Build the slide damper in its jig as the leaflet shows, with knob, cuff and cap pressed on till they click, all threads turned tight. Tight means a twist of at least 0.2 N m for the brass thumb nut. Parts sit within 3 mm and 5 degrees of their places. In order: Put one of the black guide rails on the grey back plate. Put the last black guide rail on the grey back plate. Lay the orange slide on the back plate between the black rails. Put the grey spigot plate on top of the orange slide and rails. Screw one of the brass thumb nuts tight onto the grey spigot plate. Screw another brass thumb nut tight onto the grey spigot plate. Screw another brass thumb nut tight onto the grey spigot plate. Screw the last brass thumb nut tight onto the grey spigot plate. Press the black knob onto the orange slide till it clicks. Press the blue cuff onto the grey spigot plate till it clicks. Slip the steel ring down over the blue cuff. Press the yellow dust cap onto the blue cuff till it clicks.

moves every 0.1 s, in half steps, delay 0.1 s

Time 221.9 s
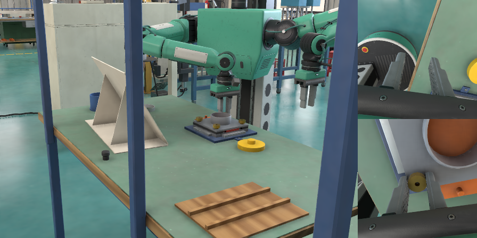C516 R546613642500600500408500462025e458541668 L614591595500600501421500439035e694502628

R499498502500618500500
R499498502500618500500e502516501
R499500502500620500500
R499500502498618499500
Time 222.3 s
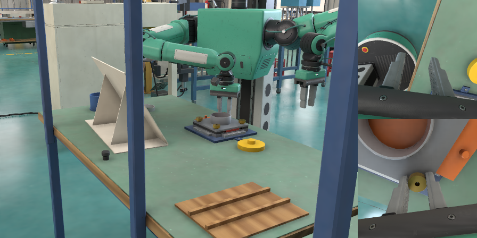C516 R546613642500600500411500546025e458545669 L614590595500600501421500439035e694502628

R499500502498620499500
R499500502498620499500
R499500502498610499500e496518505
R499500502498570499500
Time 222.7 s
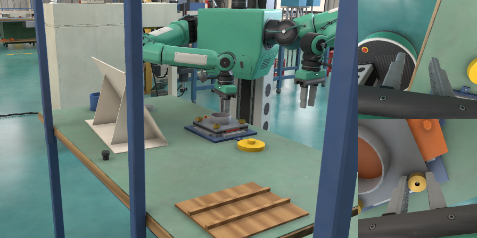C516 R546613642500600500479500598025e458550670 L614591595500600501421500439035e694502628

R499500502498526499500
hold
hold
R499498502500452500510
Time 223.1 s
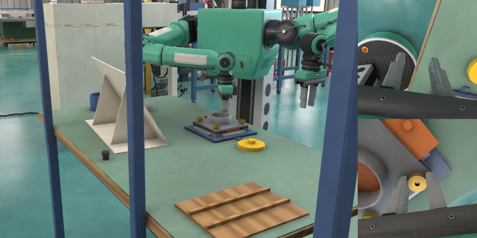C516 R546613642500600500500500600025e458551670 L614590595500600501421500439035e694502628

R499498502500406500500
R500498503498386499500
R500500503498386499500
R500498503499386502500
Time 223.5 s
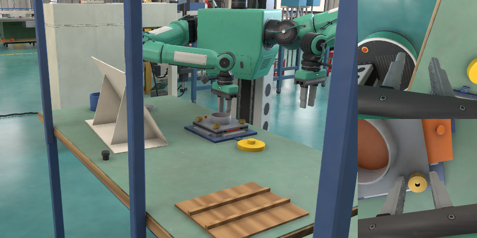C516 R546613642500600500440500580035e458549670 L614591595500600501421500439035e694502628

R500498503499386502500
R500498503500386500500
R500498503500386500500
R500498503500386500500
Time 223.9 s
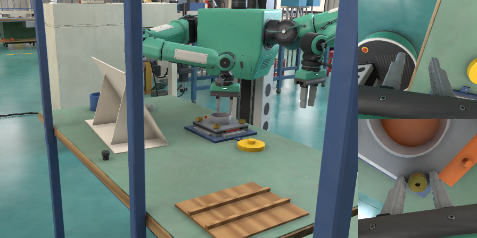C516 R546613642500600500400500509035e458544669 L614591595500600501421500439035e694502628

R500498503500386500500
R499498502500386500500
R499498502500386500500
R500498503500386500500e502480497
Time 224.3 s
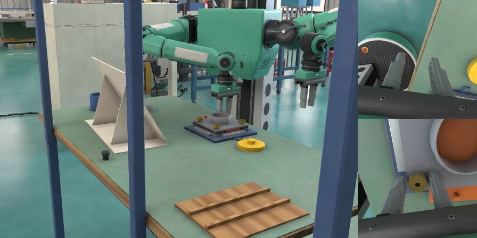C516 R546613642500600500427500431035e458541668 L614591595500600501421500439035e694502628

R500498503500386500500
R500498503500386500500
R500500503498388499500
R499498502498388499500
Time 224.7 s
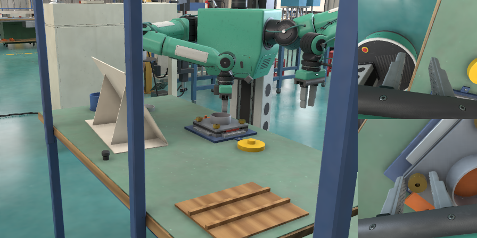C516 R547613642500600501503501400035e459537667 L614591595500600501421500439035e694502628

R499498502499386502500
R500498503499386502500
R500498503500388500500
R499498502500388500500
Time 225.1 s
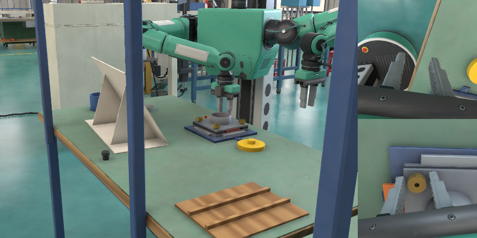C516 R547613642500600500576500435035e460535667 L614591595500600501421500439035e694502628

R499498502500386500500
R500498503499388502500
R500498503499394502465
R500498503500436500500
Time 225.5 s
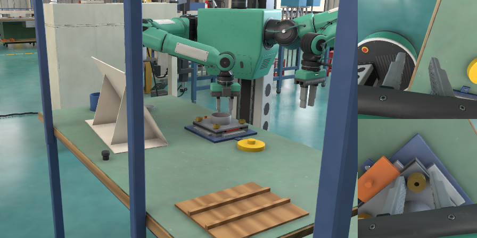C516 R547613642500600500599500513035e460533667 L614590595500600501421500439035e694502628

R499500502500486500500
R500500503500546500500
R500500503500592500500
R500500503500614500500e497506500
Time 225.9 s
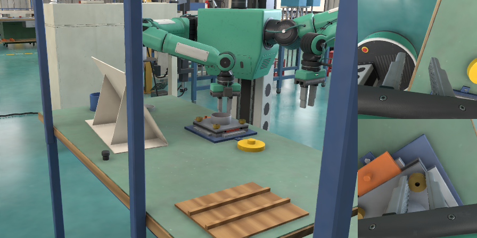C516 R546613642500600500600500508024e460533667 L614590595500600501421500439035e694502628

R500500503500616500500
R500500503501618498500
R500500503500618497500
R500500503498618499500
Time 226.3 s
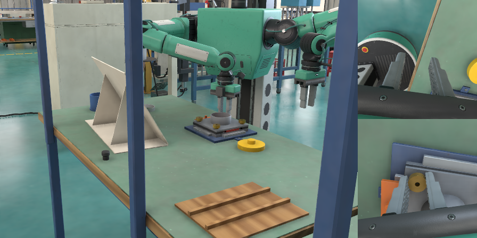C516 R546613642500600500571500429024e460534667 L614591595500600501421500439035e694502628

R500500503498616499500e500508500
R500500503498618499500
R500500503498618499500
R500500503498618499500
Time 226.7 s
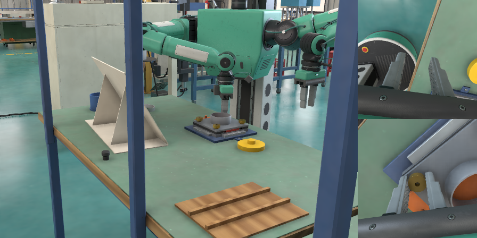C516 R546613642500600501493500400024e459537667 L614591595500600501421500439035e694502628

R500500503498620499500
R500500503498616499500
R500500503498618499500
R499500502498618499500
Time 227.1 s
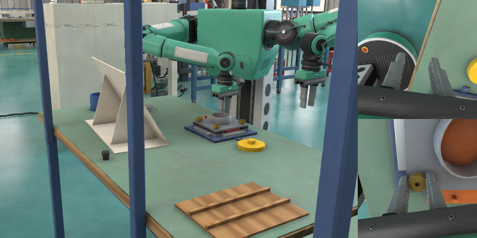C516 R546613642500600500419500442024e459540668 L614590595500600501421500439035e694502628

R499500502498616499500e502512501
R499500502498618499500
R500500503498618499500
R500500503498616499500
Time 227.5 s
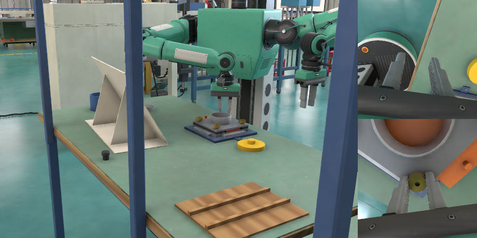C516 R546613642500600500403500524024e458543668 L614590595500600501421500439035e694502628

R499500504498610499500
R499500504501570498500
R498500503501528498500
hold
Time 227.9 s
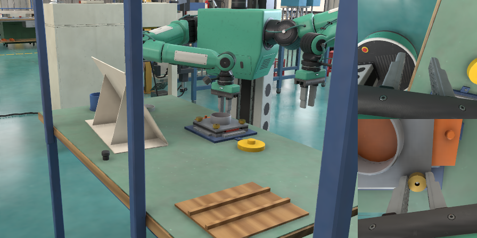C516 R547613642500600500434500575024e458548669 L614591595500600501421500439035e694502628

hold
R499500502499504502511
hold
hold
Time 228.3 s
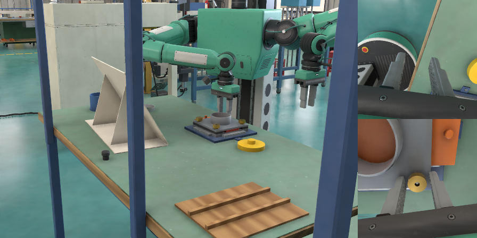C516 R547613642500600500436500576035e458548669 L614590595500600501421500439035e694502628

hold
hold
hold
R498472503 L496508475500500500517
R494446505500492500500 L490520446
